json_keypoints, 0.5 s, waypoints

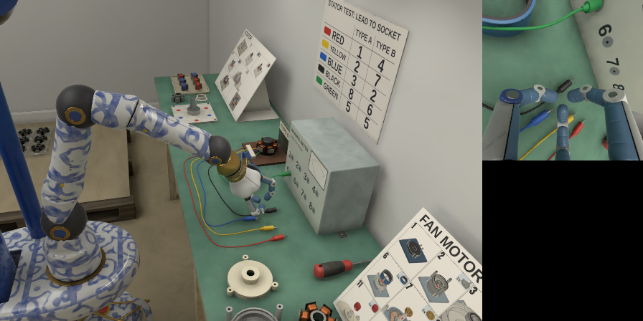R 598 -38 820, 57 6 -82, 50 -82 29, 18, tips 0 -17 133, 15 8 133, -15 9 133. Base. Camera 283 -843 1539, 24 80 -56, 96 -26 4
{"arm": {"points": [529.6, -45.6, 918.3, 588.5, -23.0, 814.5, 607.4, -53.7, 825.4], "thumb": [0.0, -16.6, 132.7], "index": [14.7, 8.1, 132.6], "middle": [-14.7, 8.6, 132.9]}, "base": [0.0, 0.0, 0.000]}

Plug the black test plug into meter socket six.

{"arm": {"points": [544.8, -53.9, 884.9, 601.6, -26.9, 781.0, 622.7, -55.9, 791.8], "index": [14.6, 7.9, 132.6], "middle": [-14.6, 8.7, 132.9]}}
